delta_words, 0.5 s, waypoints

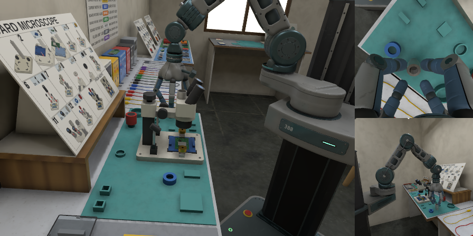R 3 360 896, 0 100 0, -100 0 1, 41, tips 0 -30 158, 30 0 158, 0 30 157, -30 0 158. Base. Camera 1215, 3 43 90, 100 -7 0

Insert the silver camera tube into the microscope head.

R left 1 down 32 away 1 open 1t500499500i500500500m500500500r500500500
